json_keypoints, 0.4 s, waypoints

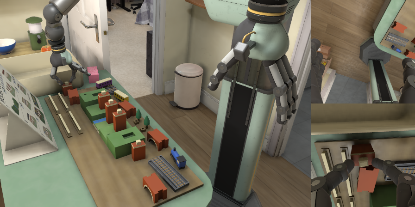R 378 -653 84, -6 2 -100, -95 30 6, 28, tips 0 -24 145, 23 103 129, 0 22 146, -23 103 129. L 563 252 444, 0 0 -100, 0 -100 0, 126, tips 0 76 145, 23 -74 147, 0 -74 147, -23 -74 147. Base. Camera 1055 432 729, -66 -54 -53, -65 76 2
{"right": {"points": [385.3, -656.1, 203.5, 400.8, -660.5, 82.2, 355.6, -646.0, 85.3], "thumb": [0.0, -23.6, 144.8], "index": [23.0, 102.9, 128.7], "middle": [0.0, 21.6, 146.3], "ring": [-23.0, 103.2, 128.6]}, "left": {"points": [563.0, 252.0, 564.0, 562.7, 179.2, 443.9, 562.8, 325.3, 444.2], "thumb": [0.0, 75.7, 144.9], "index": [23.0, -74.1, 146.5], "middle": [0.0, -74.1, 146.5], "ring": [-23.0, -74.1, 146.5]}, "base": [0.0, 0.0, 0.000]}

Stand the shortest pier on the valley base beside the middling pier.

{"right": {"points": [384.9, -656.8, 202.6, 397.5, -660.3, 81.5, 358.2, -647.7, 84.1], "thumb": [0.0, -19.6, 144.8], "index": [23.0, 102.8, 128.8], "middle": [0.0, 18.1, 146.3], "ring": [-23.0, 103.3, 128.9]}, "left": {"points": [562.8, 252.4, 564.1, 562.6, 179.4, 444.1, 562.7, 325.5, 444.2]}, "base": [0.2, -0.1, 0.000]}
